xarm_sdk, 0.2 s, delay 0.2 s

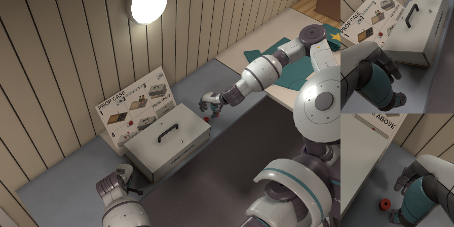R 681 -126 869, 2 0 -100, 100 -4 2, 46, tips 21 25 153, 30 91 154, 6 91 154. L 590 493 970, 1 0 -100, -71 70 -1, 34, tips 21 -31 154, 30 -85 155, 6 -86 155. Base. Camera -3 802 2230, 46 -44 -77, -68 -73 0
right.set_servo_cartesian([681.4, -126.0, 869.2, 178.8, 0.2, 87.6])
right.set_gripper_position(327)
right.move_thumb(21.2, 24.9, 153.0)
right.move_index(29.6, 91.2, 154.4)
right.move_middle(5.7, 91.0, 154.4)
left.set_servo_cartesian([590.2, 492.9, 969.7, -179.5, 0.2, -134.6])
left.set_gripper_position(243)
left.move_thumb(21.3, -31.1, 153.7)
left.move_index(29.8, -85.3, 154.6)
left.move_middle(6.0, -85.7, 154.6)
base.move(0.0, 0.0, 0.0)

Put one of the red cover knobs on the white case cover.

right.set_servo_cartesian([681.1, -118.1, 848.4, 178.7, 0.2, 87.5])
right.set_gripper_position(283)
right.move_thumb(21.2, 29.4, 153.0)
right.move_index(29.6, 88.7, 154.4)
right.move_middle(5.7, 89.6, 154.4)
left.set_servo_cartesian([590.2, 492.6, 969.5, -179.5, 0.2, -134.6])
left.set_gripper_position(242)
left.move_thumb(21.4, -31.1, 153.7)
left.move_middle(6.0, -85.1, 154.6)
base.move(-0.2, -0.3, 0.0)
